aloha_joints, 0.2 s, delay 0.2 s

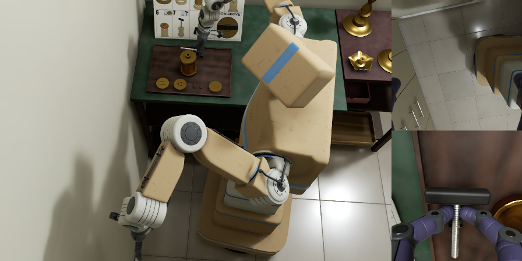R joints 95 67 -121 100 -52 -7 23, 385 -450 57, 21 4 -98, -13 99 1, 5, tips 0 -11 146, 0 10 146. L joints 127 -12 105 105 74 33 -93, 344 442 294, 0 0 -100, 0 -100 0, 126, tips 0 75 146, 0 -74 147. Torso joints 588. Base. Camera 141 619 1432, 10 -43 -90, -98 -22 -1
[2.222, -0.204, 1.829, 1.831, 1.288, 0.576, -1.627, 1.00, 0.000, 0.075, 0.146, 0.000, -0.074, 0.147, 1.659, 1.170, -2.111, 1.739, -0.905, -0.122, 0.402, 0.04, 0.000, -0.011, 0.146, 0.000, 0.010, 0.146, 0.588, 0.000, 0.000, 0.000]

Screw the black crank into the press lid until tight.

[2.221, -0.204, 1.829, 1.830, 1.288, 0.576, -1.626, 1.00, 0.000, 0.075, 0.146, 0.000, -0.074, 0.147, 1.699, 1.297, -2.017, 1.658, -0.940, 0.166, 0.546, 0.00, 0.000, 0.000, 0.141, 0.000, -0.004, 0.140, 0.588, 0.000, 0.000, 0.000]
